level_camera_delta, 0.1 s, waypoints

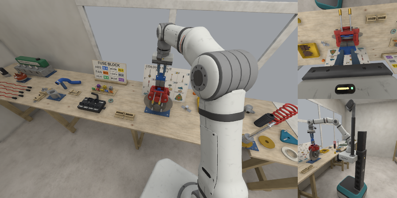R 76 375 556, 0 100 0, -97 0 22, 21. Base. Head 31 48. Camera 765, 0 74 67, 100 0 0

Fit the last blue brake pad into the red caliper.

R500525505500500500479 B501500500 E498500
